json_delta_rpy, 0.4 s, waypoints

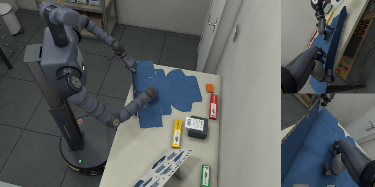R 532 -12 -2, 6 0 -100, 29 96 2, 27, tips 15 18 106, 16 77 107, 6 44 74, -10 40 66, -21 39 60. L 422 205 51, 20 -1 -98, -60 79 -14, 28, tips 16 -17 107, 16 -76 107, 6 -44 74, -10 -40 66, -21 -39 59. Base. Camera 304 -999 1437, 9 58 -81, 99 -14 1

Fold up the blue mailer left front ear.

{"right": {"position": {"x": -0.8, "y": -0.4, "z": -17.5}, "rotation": {"roll": 0.2, "pitch": 0.6, "yaw": 0.1}, "grip": 0.32, "thumb": {"thumb_x": 3.1, "thumb_y": -2.1, "thumb_z": 1.0}, "index": {"index_x": -1.0, "index_y": 1.1, "index_z": 1.1}, "middle": {"middle_x": 0.0, "middle_y": 0.0, "middle_z": 0.1}, "ring": {"ring_x": 0.0, "ring_y": 0.0, "ring_z": 0.1}, "little": {"little_x": 0.3, "little_y": -0.2, "little_z": -0.3}}, "left": {"position": {"x": 4.9, "y": 2.0, "z": -5.6}, "rotation": {"roll": 0.6, "pitch": -0.4, "yaw": -2.0}, "thumb": {"thumb_x": 0.0, "thumb_y": 0.1, "thumb_z": 0.0}, "index": {"index_x": 0.0, "index_y": -0.1, "index_z": 0.0}, "middle": {"middle_x": 0.0, "middle_y": 0.0, "middle_z": -0.7}, "ring": {"ring_x": -0.9, "ring_y": -0.3, "ring_z": 0.1}, "little": {"little_x": 0.3, "little_y": 0.0, "little_z": 0.0}}, "base": {"forward": 0.1, "left": 0.0, "turn_left": 0.0}}
